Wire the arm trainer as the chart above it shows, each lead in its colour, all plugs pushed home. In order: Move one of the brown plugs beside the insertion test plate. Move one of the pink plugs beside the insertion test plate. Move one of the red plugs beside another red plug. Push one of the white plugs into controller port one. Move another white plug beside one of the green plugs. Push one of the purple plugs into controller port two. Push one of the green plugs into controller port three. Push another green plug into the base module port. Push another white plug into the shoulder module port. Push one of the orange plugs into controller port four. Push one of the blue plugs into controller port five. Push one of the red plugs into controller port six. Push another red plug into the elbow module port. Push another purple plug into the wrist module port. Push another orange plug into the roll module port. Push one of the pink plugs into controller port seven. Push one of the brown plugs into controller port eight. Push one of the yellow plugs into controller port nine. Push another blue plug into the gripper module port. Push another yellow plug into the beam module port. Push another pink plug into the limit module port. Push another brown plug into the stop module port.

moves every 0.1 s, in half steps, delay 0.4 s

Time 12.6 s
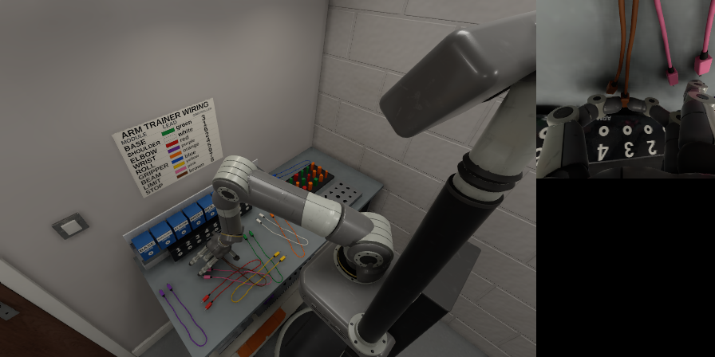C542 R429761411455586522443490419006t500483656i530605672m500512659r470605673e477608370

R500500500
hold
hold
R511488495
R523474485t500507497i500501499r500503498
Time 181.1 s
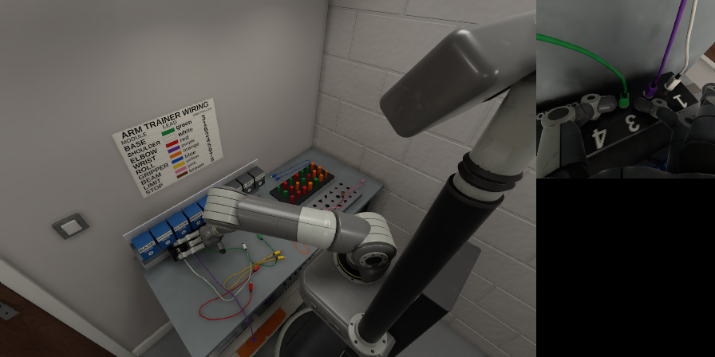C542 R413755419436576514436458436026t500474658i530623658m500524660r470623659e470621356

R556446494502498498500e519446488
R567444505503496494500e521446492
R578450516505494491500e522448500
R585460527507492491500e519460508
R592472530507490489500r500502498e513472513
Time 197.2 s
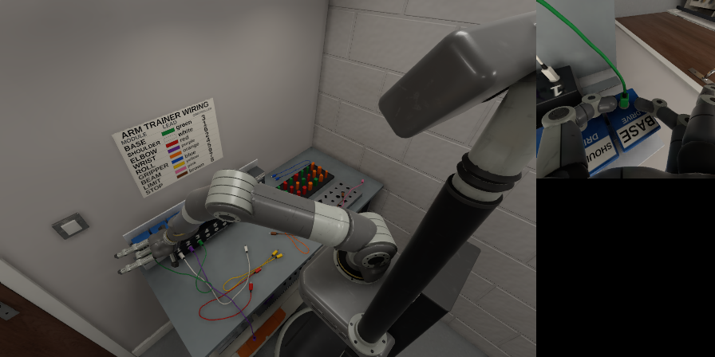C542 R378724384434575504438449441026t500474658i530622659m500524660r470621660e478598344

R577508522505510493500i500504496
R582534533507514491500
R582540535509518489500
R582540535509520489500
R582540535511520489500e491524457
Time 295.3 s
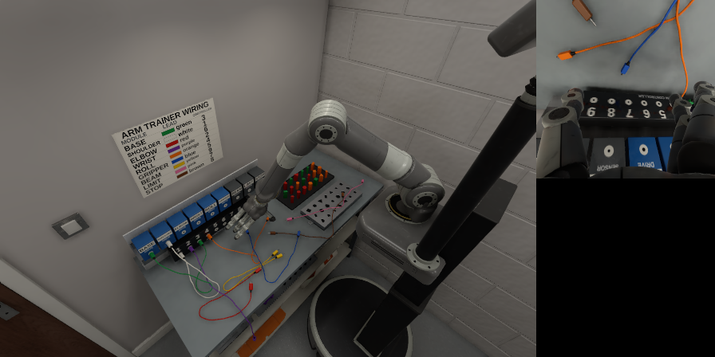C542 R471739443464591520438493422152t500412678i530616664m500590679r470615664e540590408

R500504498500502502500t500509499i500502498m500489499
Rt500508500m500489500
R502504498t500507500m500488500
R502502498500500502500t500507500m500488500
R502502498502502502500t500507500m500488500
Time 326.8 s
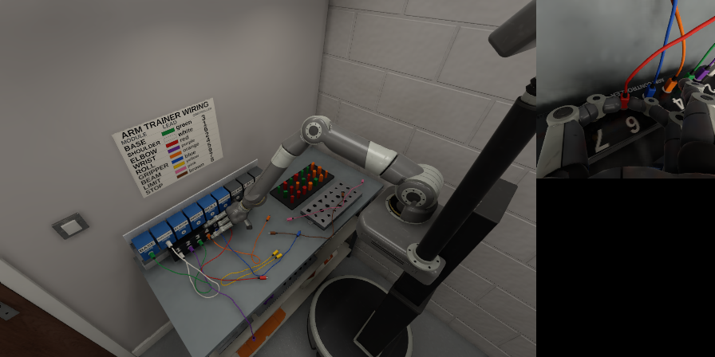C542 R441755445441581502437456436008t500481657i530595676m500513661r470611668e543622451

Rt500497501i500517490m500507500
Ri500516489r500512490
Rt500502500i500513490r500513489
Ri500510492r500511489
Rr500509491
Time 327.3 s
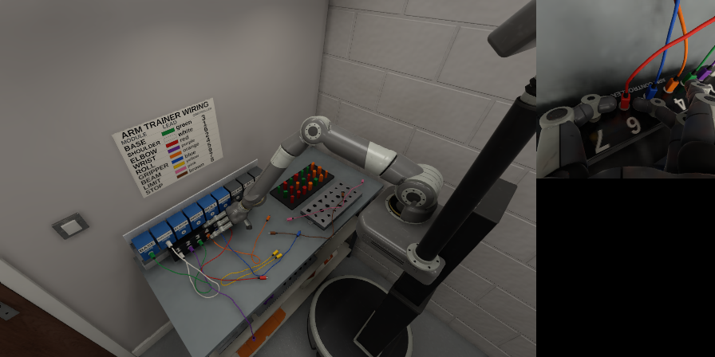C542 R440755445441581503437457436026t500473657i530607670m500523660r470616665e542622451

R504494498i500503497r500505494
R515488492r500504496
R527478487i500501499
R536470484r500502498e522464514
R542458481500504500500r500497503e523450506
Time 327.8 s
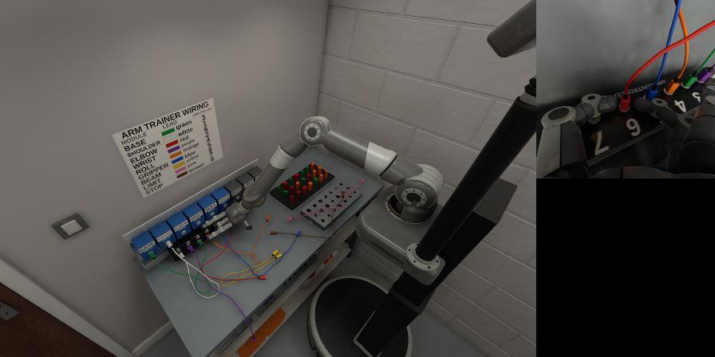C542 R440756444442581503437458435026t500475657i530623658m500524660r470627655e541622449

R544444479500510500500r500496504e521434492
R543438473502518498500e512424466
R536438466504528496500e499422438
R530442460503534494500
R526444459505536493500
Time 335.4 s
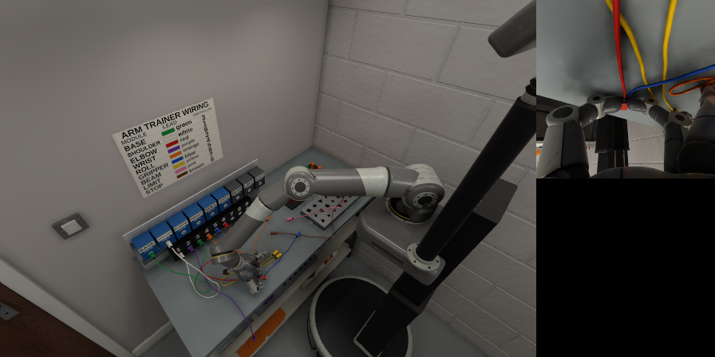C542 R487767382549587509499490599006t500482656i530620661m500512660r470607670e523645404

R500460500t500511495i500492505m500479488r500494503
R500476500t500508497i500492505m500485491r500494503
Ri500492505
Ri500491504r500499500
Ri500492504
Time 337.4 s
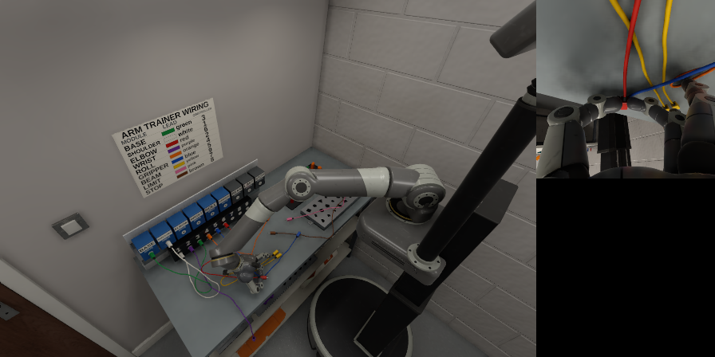C542 R487765381549586513501485599006t500483657i530599674m500512661r470594677e523643402

Rt500491502i500513491m500512499r500516489
Rt500492502i500508494m500512501
Rt500493501i500511490m500505500r500505496
Ri500511490m500501500r500505496
Rt500496501i500506495m500499500r500505496
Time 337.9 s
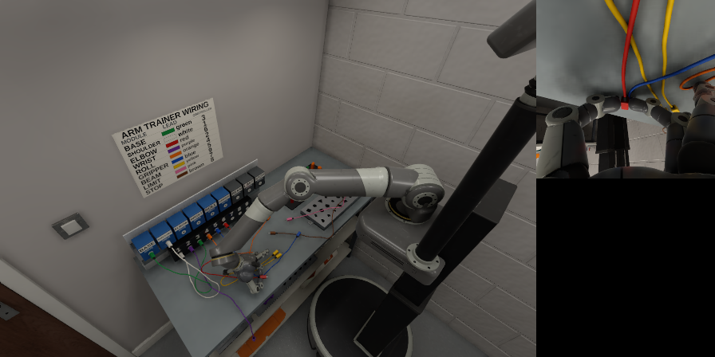C542 R487767382549586511500487599014t500479657i530616664m500517659r470615665e523644403

Ri500499501r500505495
Ri500496504r500505496
Rr500505496
hold
Rt500499502r500502498
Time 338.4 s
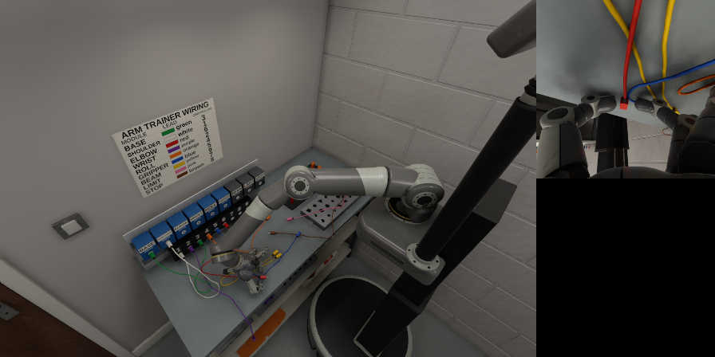C542 R487767382550586509499490600027t500473657i530629653m500524660r470621661e523645405

Ri500499501r500501499
R506496499i500498501
R510490501t500499502i500498502
R514490500t500501500i500500501
R514494500t500502499
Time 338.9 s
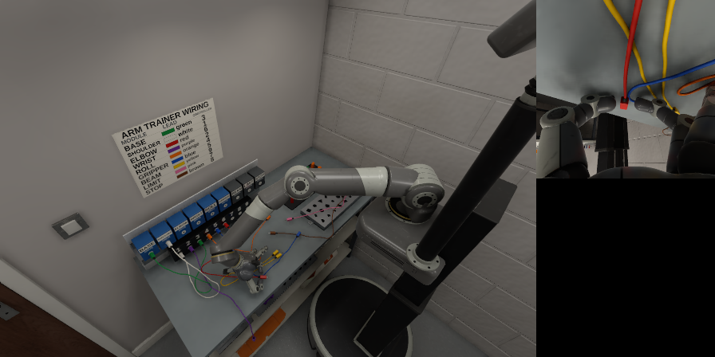C542 R487767382550586508499491600027t500473658i530626656m500524660r470624657e523645405

R510500499
hold
hold
Rt500504499i500501499m500496500
Rt500505499m500495500
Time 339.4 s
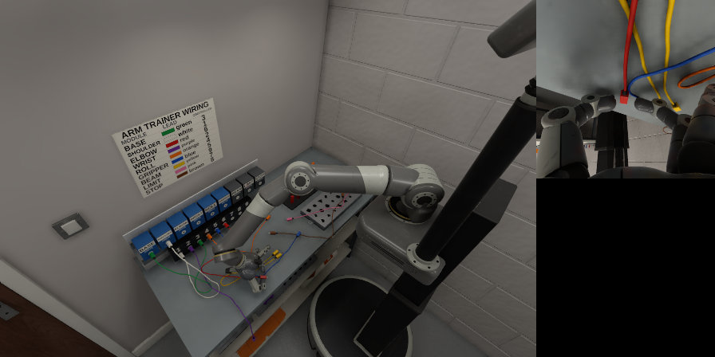C542 R490765382550586509499491600027t500473659i530624657m500524660r470625657e523641406

Rt500504500m500495500
Rt500503500m500495500
Rt500503500m500495500
Rt500503500m500495500
Rt500504500m500495500
Rt500504500m500495500
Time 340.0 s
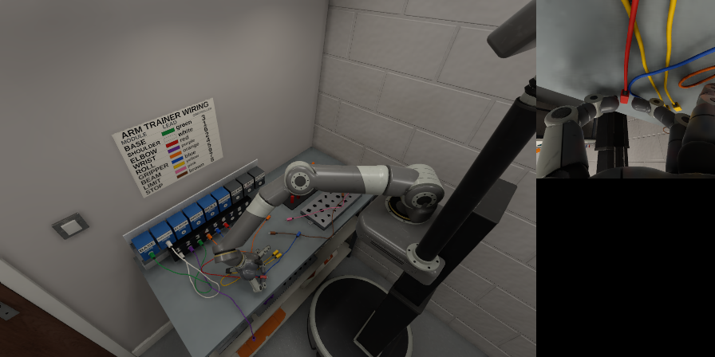C542 R490766382550586508499491600018t500478658i530623658m500519660r470625657e523641407

Rt500504500m500495500
Rt500500499m500499499
Rt500502498i500499500m500496497r500496503
Rt500503497i500495504m500493495r500493506
Rt500504497i500492507r500493506
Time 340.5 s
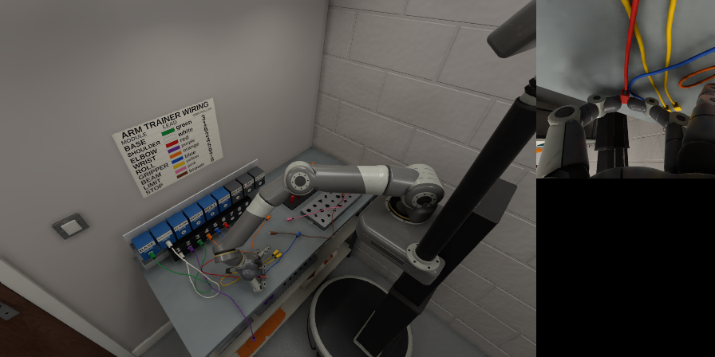C542 R490766382550586508499491600007t500482659i530623658m500512660r470625657e523641407

Rt500505497i500493505m500492496r500492506
Ri500494504r500492506
Ri500494504m500492496r500492506
Rt500506498i500492505r500492505
Ri500492505r500492505
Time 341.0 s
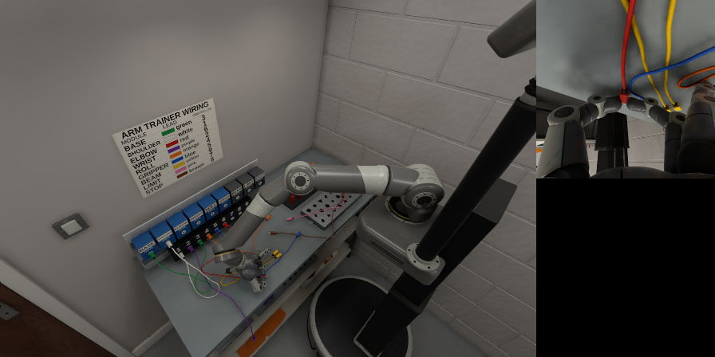C542 R490765382550586509499491600006t500482658i530616665m500511659r470618663e523641407

R500500498t500506497i500492505m500491496r500492505
R499502488i500492505r500492504
R498502478
R499502470t500506497i500492505
R498502468i500492505r500496502
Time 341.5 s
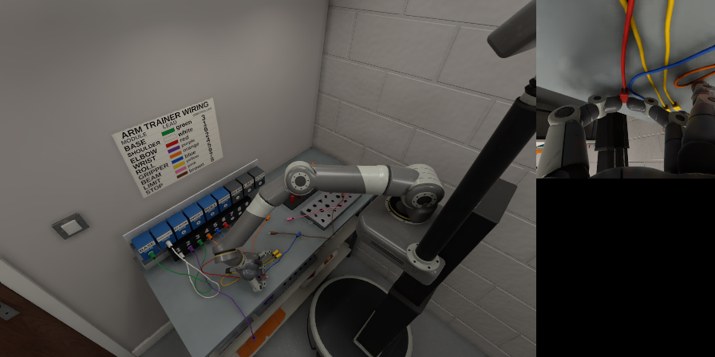C542 R490765382550586509499490599005t500483658i530611668m500511660r470605671e523641406

R497502470
R497502474
R500502484i500492505m500490495
hold
R504502498
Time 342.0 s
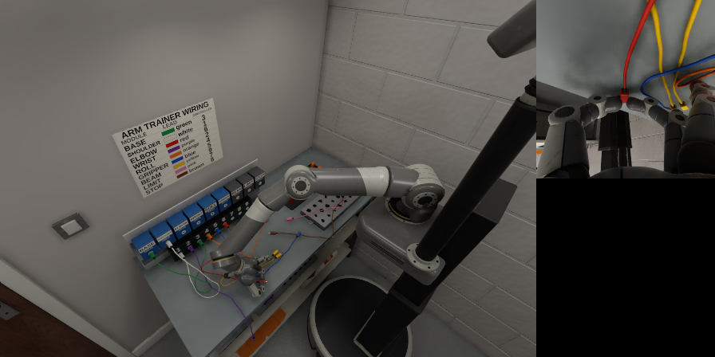C542 R488765376549586510499489599005t500483658i530609669m500511660r470597675e523642402

hold
Ri500493504
Rt500503498i500499501m500496497r500507496
Rt500497500i500509494m500505499r500517491
Rt500492501i500512491m500511500r500521487
Rt500492500m500512500r500518488
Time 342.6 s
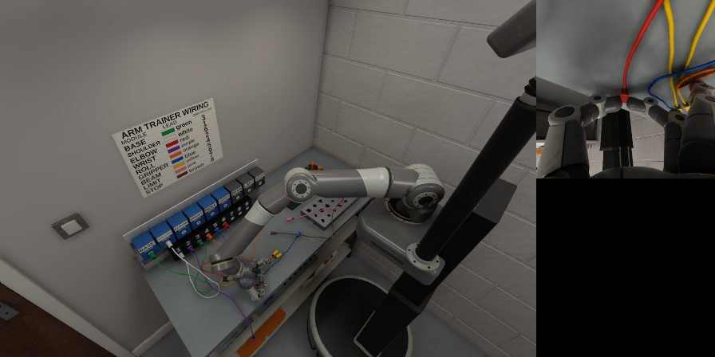C542 R488765373549586510499489599005t500483658i530609669m500511660r470595676e523643400

Ri500505495r500513490
R500500500i500505495r500509493
hold
Ri500505496
Rr500502498
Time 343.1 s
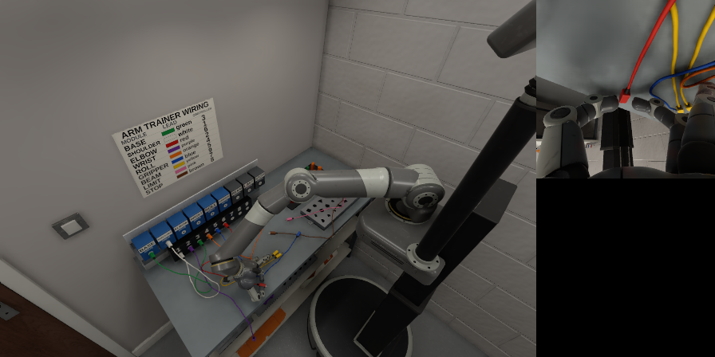C542 R488765373550586509499490600022t500476658i530620661m500521660r470618662e523643400

Ri500505496
Ri500504496
Ri500502498r500503497
R496502502
R492506503
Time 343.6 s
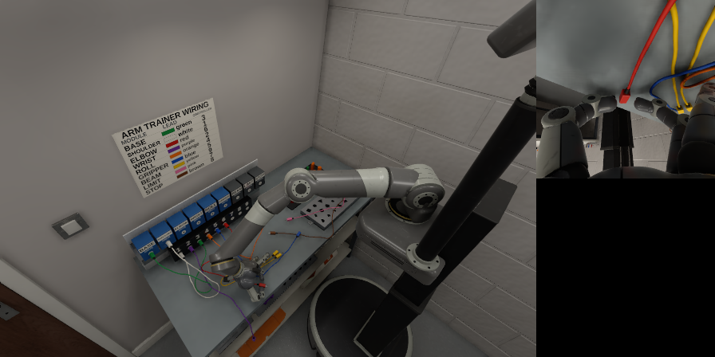C542 R488766373550586508499491600026t500474658i530622660m500524660r470623659e523643400

R490510503
R492510503
R496506502
hold
hold
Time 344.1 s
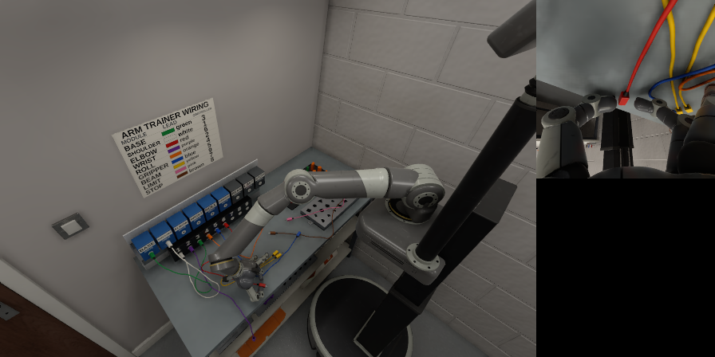C542 R487766373550586508499491600026t500474658i530624657m500524660r470623659e523645400

R500510502t500503500m500496500r500502498
R502516504t500504500m500495500
Rt500503501
Rt500502502m500495500
Rm500495500
Rt500501502m500495500
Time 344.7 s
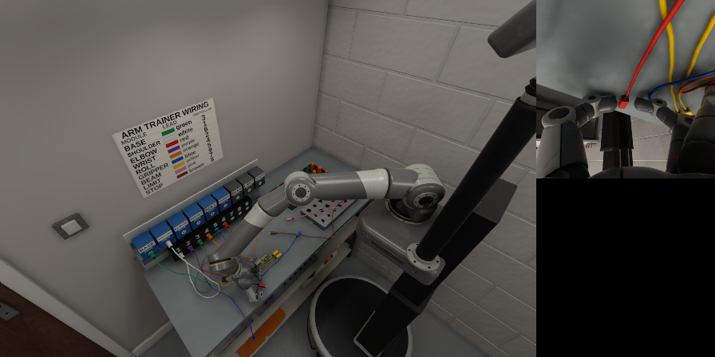C542 R486767373550586508499491600024t500476657i530625657m500523660r470622659e523647399

Rt500502502m500495500
Rt500502502m500495500
Rt500501501i500498501m500495498
Rt500508497i500494505m500484490r500499500
Rt500515493i500493506m500475483r500496503
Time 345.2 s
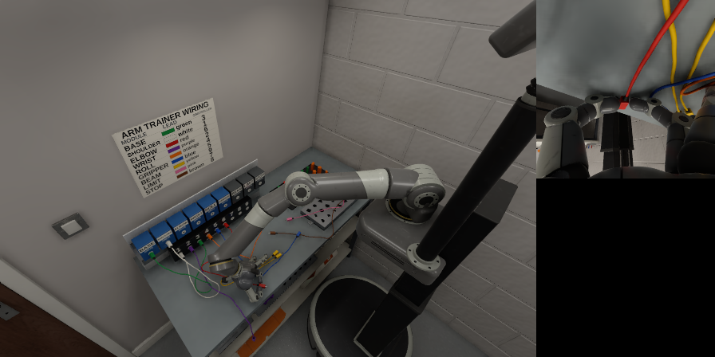C542 R486768373549587508499492600013t500479656i530625656m500515660r470622660e523647399

Rt500517492i500493506m500474482r500493505
Ri500492506r500495504
Rm500474482r500497502
Rt500517492i500492506r500499501
R502510504
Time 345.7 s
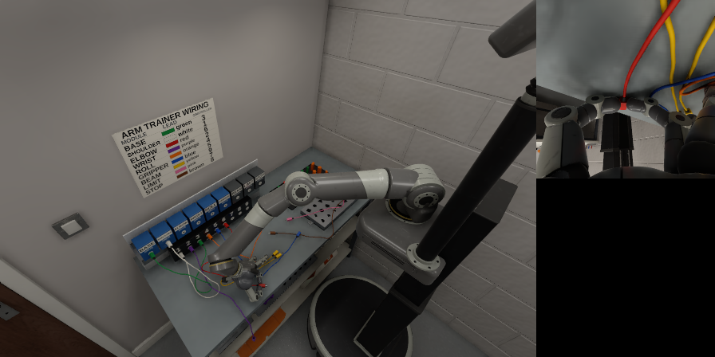C542 R486768373549587508499491600007t500480655i530624657m500511658r470617664e523647399

R502502504i500492506m500473482r500497502
R502490504r500498501
R502472502
R502458500t500517491i500492505m500472481r500498501
R502454500t500515493i500492505m500476484r500495503
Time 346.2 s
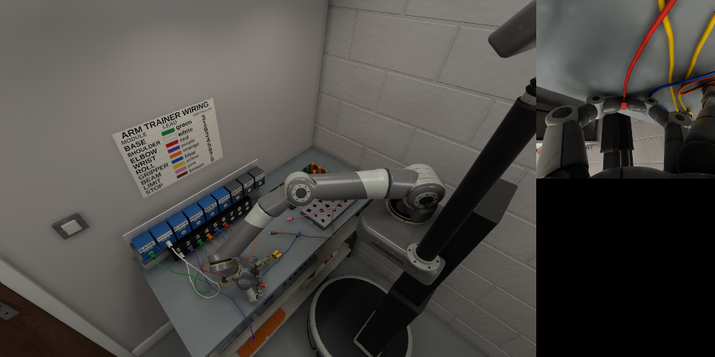C542 R486768374549587509499490600006t500481655i530621659m500511659r470610669e523647399

R502460500t500511495i500492505m500480488r500493504
R500476500t500508497i500492505m500485492
Ri500493504
Ri500494504
R500500502i500495503
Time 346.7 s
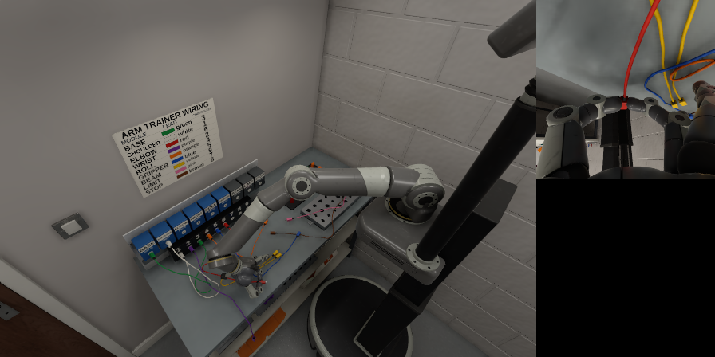C542 R486760374550586509499491600006t500482657i530611667m500512660r470605672e523639400

Ri500495503
Ri500494503
R498490500e499500506
R494476499
R488452497506502497500
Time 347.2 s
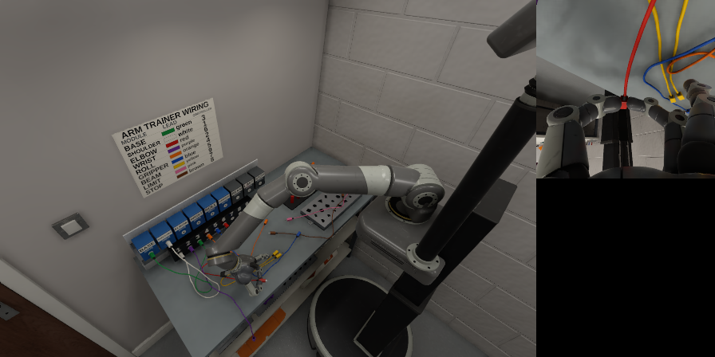C542 R486757374550586508499491600007t500481657i530601673m500512660r470600675e523637401

R483428494515504494500
R479418492521496494500t500509495m500484490
R481424492522482496500t500511494m500481488
R483434494522472496500t500513493m500479486
R483440496522468498500t500515492m500476484
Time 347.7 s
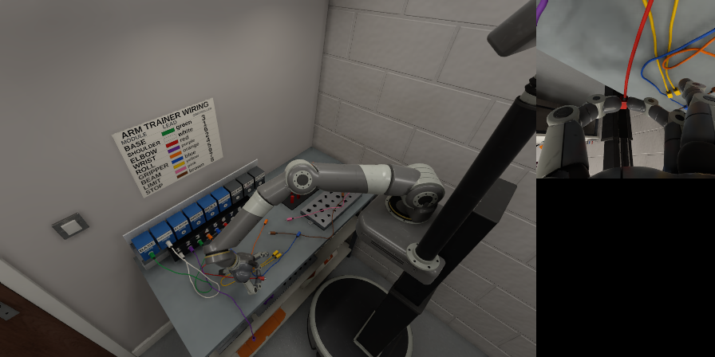C542 R485751374551586510500489599007t500481657i530595676m500512660r470600675e523634400

R482446498520466502500t500516491m500474482
R478452504519466504500t500518489m500471479
R477460511519466504500
R474468517517466506500e512474477
R470478519515466508500
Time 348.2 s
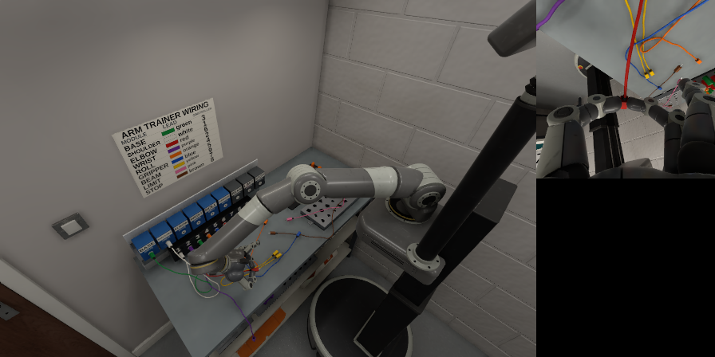C542 R480731373549580534483470594006t500482657i530595676m500512660r470600675e525628384

R468484524513466511500
R471490525511466511500t500515491i500499501m500474482
R471492525509464511500t500517490m500471480
R472496523507464509500
R472498523507466509500
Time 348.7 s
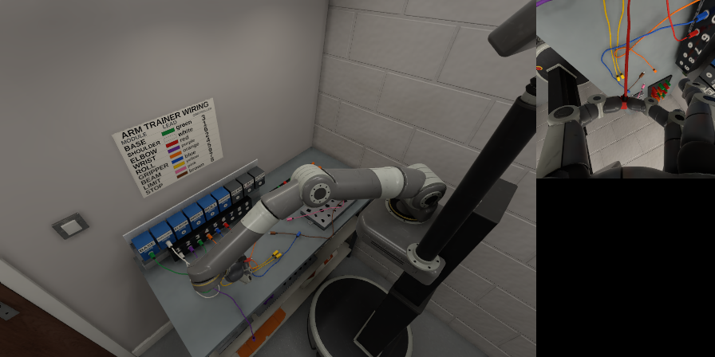C542 R472721377529575559458455579006t500482657i530595676m500512660r470600675e528620375

R470498523505466511500m500471479
R470498521503464512500
R470498521503464512500
R472498521501464510500e509468527
R470500519501464508500
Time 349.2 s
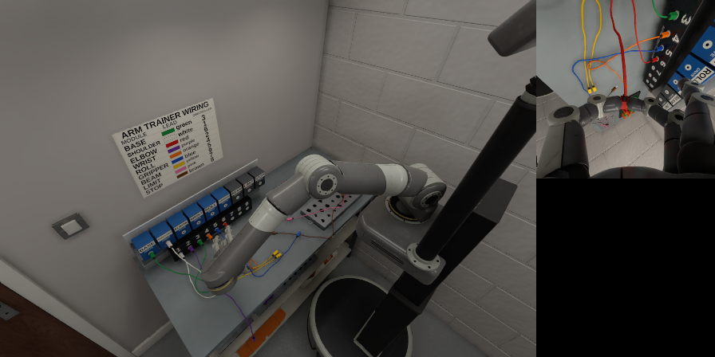C542 R463719384501571570440444557006t500482657i530594677m500511660r470600675e531611375

R468498520499464508500
R470498519499462508500
R470500517499462506500
R468500518499464506500
R466502516496464504500
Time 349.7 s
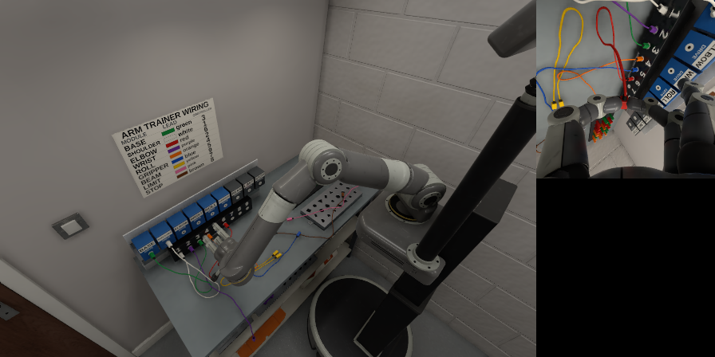C542 R454719390471568567430437533006t500482657i530594677m500511660r470600675e534603381

R466500516496462502500
R468500518498462502500
R468500518498462500500
R464500516498462498500
R462500518500464496500
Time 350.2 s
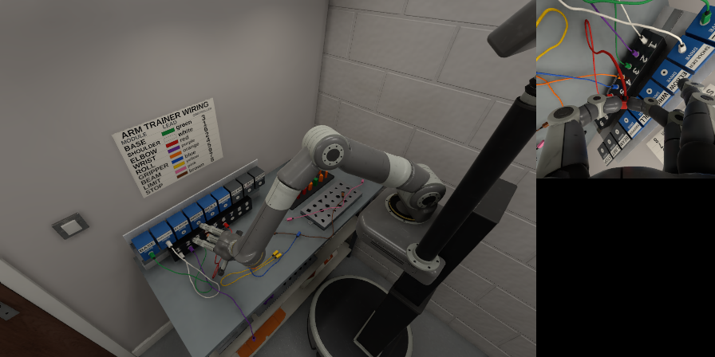C542 R444719394446566552426433508006t500482657i530594677m500511660r470600675e536596388

R462500520500464496500
R460500519502462496500
R458500519503462494500
R456500519503464492500
R456500517505466491500
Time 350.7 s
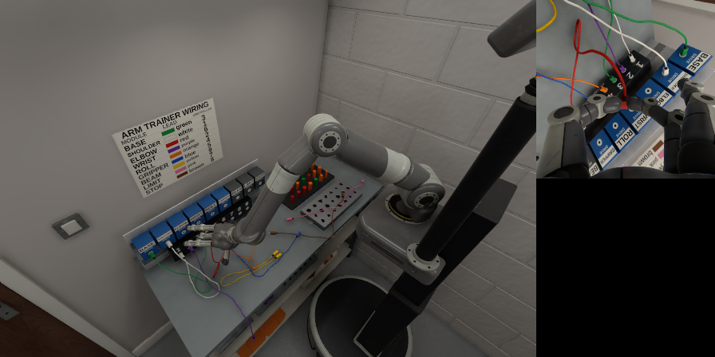C542 R434720398432568529427435482006t500482657i530594677m500511660r470600675e537594399

R453502515507468493500
R453504509509472493500
R454506505507480493500
R457504497506488495500
R467500496504496498500
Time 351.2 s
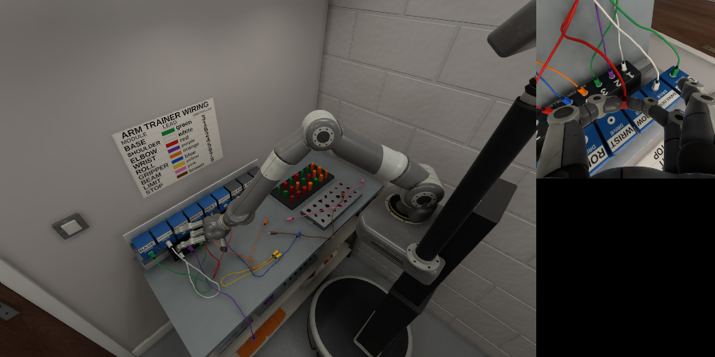C542 R423720402431572508433441455006t500482657i530594677m500511660r470600675e536597408

R484498498
Rt500514491i500499500m500475483r500499500
Rt500511494i500496501m500480488r500497501
Rt500508496i500496501m500485492r500497501
Ri500499500r500497501
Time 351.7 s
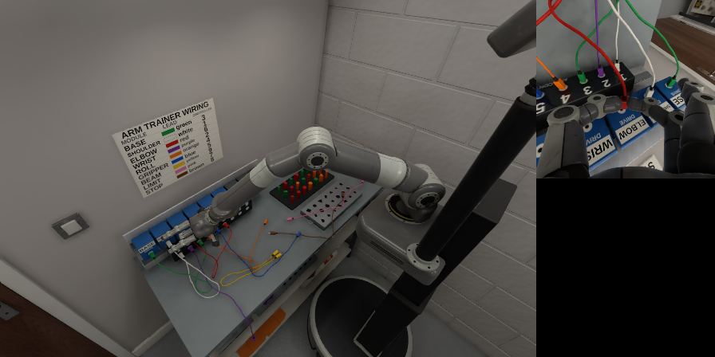C542 R412722403435576501438448441006t500482657i530594677m500511660r470600675e531605395

Ri500509496r500509495
Ri500518491r500517490
Ri500517491r500517490
Ri500517490r500516489
Ri500516489r500515488
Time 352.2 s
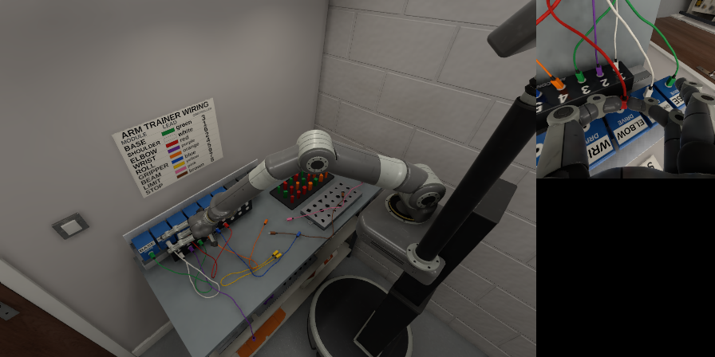C542 R411722403435576502438448441006t500482657i530590678m500512661r470596676e531605394

Ri500513490
Ri500511492
hold
Ri500504497
hold
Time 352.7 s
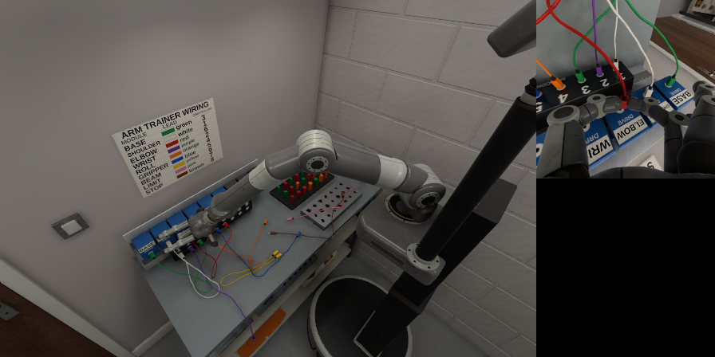C542 R411722403435576502438448441006t500482657i530615664m500512661r470620661e531605394

hold
R493506509502500502500
R486514518504500502500
R482516520
R482510518502500502500
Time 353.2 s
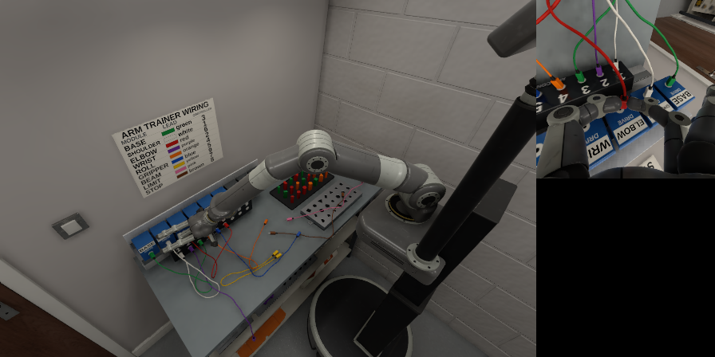C542 R411722403435576502438448441006t500482657i530626655m500512661r470626656e531605394

R486504516
R489502513
R493500509
hold
hold
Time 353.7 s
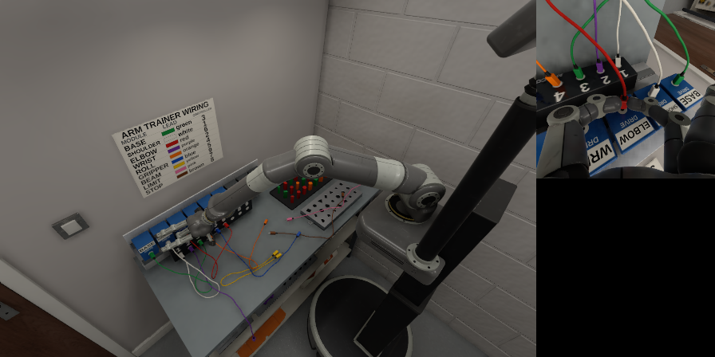C542 R407725407434575504439449440006t500482657i530626656m500512661r470626656e529610394

Rt500503499i500497502m500493497r500497503
R495498509t500508497i500494505m500487493r500493506
Rt500513494i500493506m500479487r500493506
R497498506t500516491i500492506m500474482r500492506
Rt500518490i500492506m500472480r500492506
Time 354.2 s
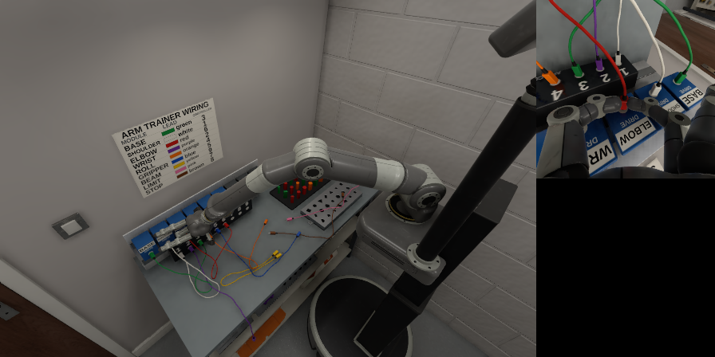C542 R406725407434575504439449439006t500482657i530626656m500512661r470626656e529611394

Rt500518489i500492506m500471479r500492506
R495498507i500492505r500492505
R493498509i500492505r500492505
R491500511i500492505r500492505
R489500513i500492505r500492505
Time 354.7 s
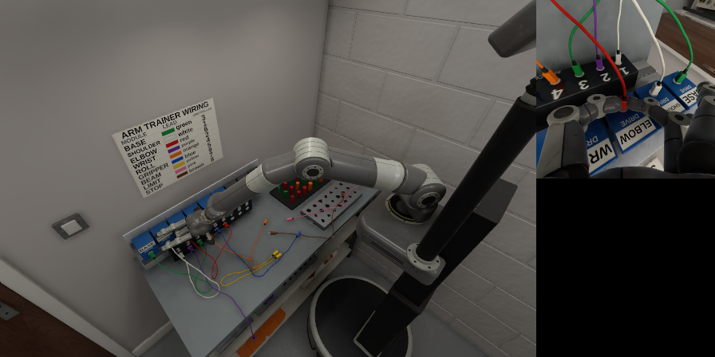C542 R406725408434575504439449439006t500482657i530616664m500511660r470616664e529611394

R487500513i500492505
R486500516500500500500i500492504
R486500518
R484500518
hold
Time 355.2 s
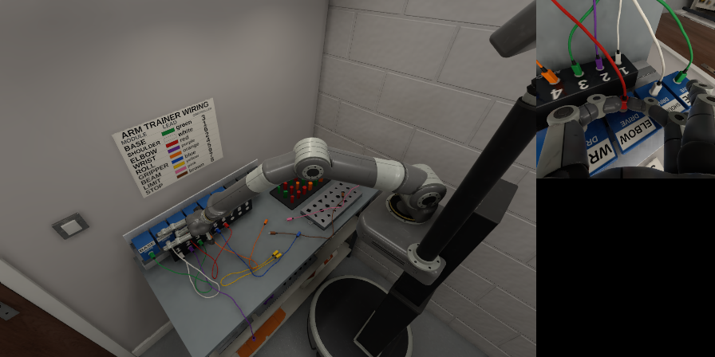C542 R406725408434575503439449439006t500482657i530604672m500511660r470612666e528612394

hold
R495500507
R500500502
R500500500
hold
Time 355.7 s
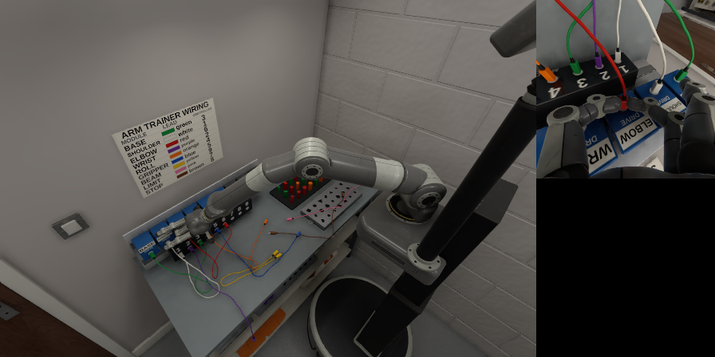C542 R405725409433574503440448439006t500482657i530596676m500511660r470612667e528613395

R500500502
hold
Rt500514492i500499500m500477485r500494504
Rt500505498m500491496r500498501
Rt500499500i500501500m500501500r500500499
